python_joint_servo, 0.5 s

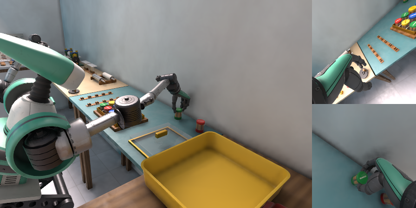R joints 120 -2 -89 29 -105 65 -150, 800 -18 57, 0 0 -100, 100 7 0, 38, tips 15 19 125, 24 72 126, 6 72 126, -10 41 66, -22 40 60. L joints 135 116 -63 103 99 -103 -11, 314 569 187, -1 0 -100, -100 0 1, 54, tips 15 -12 125, 24 -81 126, 6 -81 125, -10 -40 66, -21 -39 60. Torso joints 77. Base. Camera 81 -819 541, 53 75 -39, 83 -56 4
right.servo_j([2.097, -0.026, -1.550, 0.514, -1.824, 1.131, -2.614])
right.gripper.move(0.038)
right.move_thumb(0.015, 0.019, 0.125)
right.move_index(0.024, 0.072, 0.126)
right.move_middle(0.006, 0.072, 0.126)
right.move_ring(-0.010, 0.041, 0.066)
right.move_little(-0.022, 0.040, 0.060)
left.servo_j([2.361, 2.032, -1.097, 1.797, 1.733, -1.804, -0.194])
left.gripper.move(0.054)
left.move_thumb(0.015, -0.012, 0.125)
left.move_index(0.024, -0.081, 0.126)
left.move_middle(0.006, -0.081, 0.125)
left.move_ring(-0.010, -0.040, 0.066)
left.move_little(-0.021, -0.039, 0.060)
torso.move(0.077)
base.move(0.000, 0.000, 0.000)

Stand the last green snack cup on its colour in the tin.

right.servo_j([2.111, -0.043, -1.542, 0.483, -1.816, 1.142, -2.634])
right.gripper.move(0.021)
right.move_thumb(0.016, 0.031, 0.122)
right.move_index(0.023, 0.066, 0.124)
right.move_middle(0.006, 0.068, 0.124)
right.move_ring(-0.010, 0.041, 0.064)
right.move_little(-0.021, 0.040, 0.058)
left.gripper.move(0.055)
left.move_index(0.024, -0.082, 0.126)
left.move_ring(-0.010, -0.040, 0.065)
left.move_little(-0.021, -0.039, 0.059)
